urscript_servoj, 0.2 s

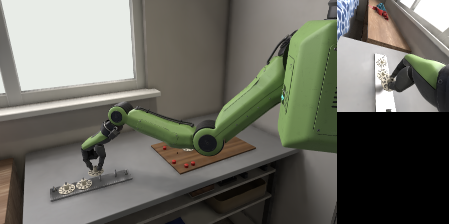R joints 38 -6 69 -71 -8, 681 -90 72, 0 0 -100, 99 17 0, 2, tips 15 35 125, 16 60 126, 6 44 67, -10 41 59. Torso joints 660. Base. Camera 220 538 538, 28 -90 -34, -96 -29 -1
servoj([0.6566, -0.1012, 1.2130, -1.2313, -0.1317])
rq_move(248)
set_thumb([0.015, 0.035, 0.125])
set_index([0.016, 0.060, 0.126])
set_middle([0.006, 0.044, 0.067])
set_ring([-0.010, 0.041, 0.059])
set_torso([0.660])
set_base([0.000, 0.000, 0.0000])

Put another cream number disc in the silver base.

servoj([0.6590, -0.1004, 1.2038, -1.2255, -0.1309])
rq_move(255)
set_thumb([0.015, 0.041, 0.122])
set_index([0.017, 0.055, 0.123])
set_middle([0.006, 0.044, 0.066])
set_base([-0.001, 0.000, -0.0038])
